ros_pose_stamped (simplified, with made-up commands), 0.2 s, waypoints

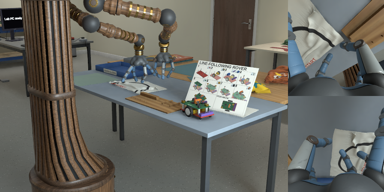R 704 -184 878, 0 0 -100, -71 71 0, 42, tips 0 -31 179, 146 0 157, 0 30 179, -146 0 157. L 478 -173 879, 0 0 -100, 0 -100 0, 42, tips 0 31 179, 146 0 157, 0 -31 179, -146 0 157. Base. Camera -1117 -2145 1467, 62 74 -27, 77 -64 -1
right_pose: {position: {x: 0.7037, y: -0.1838, z: 0.8778}, orientation: {x: 0.384, y: -0.923, z: -0.001, w: 0.001}}
right_gripper: {position: 0.0417}
right_thumb: {thumb_x: 0.0000, thumb_y: -0.0309, thumb_z: 0.1788}
right_index: {index_x: 0.1460, index_y: -0.0001, index_z: 0.1574}
right_middle: {middle_x: 0.0000, middle_y: 0.0304, middle_z: 0.1786}
right_ring: {ring_x: -0.1459, ring_y: -0.0001, ring_z: 0.1574}
left_pose: {position: {x: 0.4782, y: -0.1732, z: 0.8788}, orientation: {x: 1.000, y: 0.001, z: -0.002, w: 0.000}}
left_gripper: {position: 0.0417}
left_thumb: {thumb_x: 0.0000, thumb_y: 0.0307, thumb_z: 0.1790}
left_index: {index_x: 0.1456, index_y: -0.0002, index_z: 0.1573}
left_middle: {middle_x: -0.0003, middle_y: -0.0306, middle_z: 0.1791}
left_ring: {ring_x: -0.1459, ring_y: 0.0001, ring_z: 0.1573}
base: {forward: 0.0000, left: 0.0000, turn_left: 0.000}

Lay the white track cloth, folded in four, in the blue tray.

right_pose: {position: {x: 0.7021, y: -0.1863, z: 0.8767}, orientation: {x: 0.364, y: -0.932, z: -0.002, w: 0.001}}
right_gripper: {position: 0.0496}
right_thumb: {thumb_x: 0.0000, thumb_y: -0.0349, thumb_z: 0.1788}
right_index: {index_x: 0.1461, index_y: 0.0000, index_z: 0.1571}
right_middle: {middle_x: 0.0000, middle_y: 0.0344, middle_z: 0.1786}
right_ring: {ring_x: -0.1461, ring_y: -0.0001, ring_z: 0.1573}
left_pose: {position: {x: 0.4784, y: -0.1735, z: 0.8710}, orientation: {x: 1.000, y: 0.001, z: -0.002, w: 0.000}}
left_gripper: {position: 0.0419}
left_thumb: {thumb_x: 0.0000, thumb_y: 0.0308, thumb_z: 0.1790}
left_index: {index_x: 0.1459, index_y: -0.0002, index_z: 0.1570}
left_middle: {middle_x: -0.0003, middle_y: -0.0303, middle_z: 0.1793}
left_ring: {ring_x: -0.1460, ring_y: 0.0001, ring_z: 0.1573}
base: {forward: -0.0001, left: -0.0002, turn_left: 0.000}
